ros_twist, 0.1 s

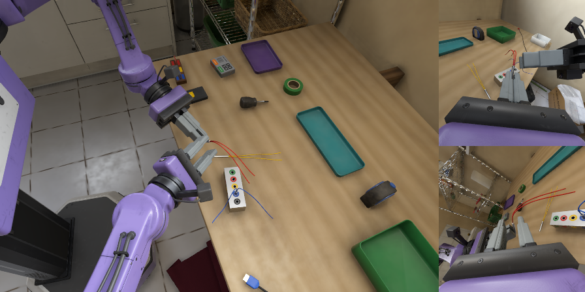R 507 -52 158, 65 72 -24, 39 -59 -71, 26. L 500 -4 135, 56 -76 -33, -79 -61 8, 5. Camera 458 -369 676, 13 52 -85, 98 -20 3

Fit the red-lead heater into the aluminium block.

right_twist: {linear: {x: 0.030, y: 0.043, z: -0.021}, angular: {x: 0.00, y: 0.00, z: 0.00}}
right_gripper: {position: 0.026}
left_twist: {linear: {x: 0.000, y: 0.000, z: 0.000}, angular: {x: 0.00, y: 0.00, z: 0.00}}
left_gripper: {position: 0.000}
